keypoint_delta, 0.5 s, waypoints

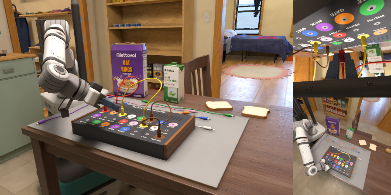R -121 270 761, 70 57 43, -52 -1 86, 10. Base. Camera 392, -1 30 95, 100 3 0

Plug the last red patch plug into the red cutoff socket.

R518519507498496511508496494 B500500500
